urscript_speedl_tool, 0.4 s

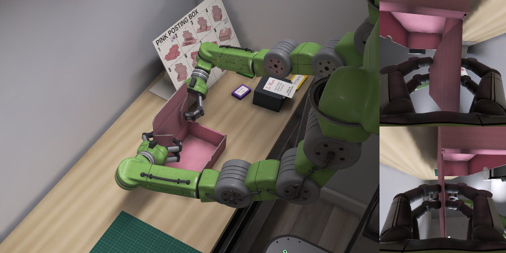R -30 1153 1089, -37 42 -83, 91 0 -41, 2, tips 18 -9 128, 18 10 129, -18 10 129, -18 -10 128. L -78 1150 981, 36 42 83, -91 0 40, 34, tips 18 25 129, 18 -25 129, -18 -26 130, -18 24 128. Base. Camera 1287, 0 74 67, 100 0 0

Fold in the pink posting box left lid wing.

speedl(in_tool([0.000, 0.000, 0.000, 0.00, 0.00, 0.00]), a=5) # right
rq_move(255) # right
set_thumb([0.000, 0.000, 0.000]) # right
set_index([0.000, -0.002, 0.000]) # right
set_middle([0.000, -0.001, -0.002]) # right
set_ring([0.000, 0.001, 0.003]) # right
speedl(in_tool([0.000, 0.000, 0.004, 0.00, 0.00, 0.00]), a=5) # left
rq_move(222) # left
set_thumb([0.000, -0.003, -0.002]) # left
set_index([0.000, 0.009, -0.005]) # left
set_middle([0.000, 0.010, -0.004]) # left
set_ring([0.000, -0.007, -0.004]) # left
set_base([0.000, 0.000, 0.000])
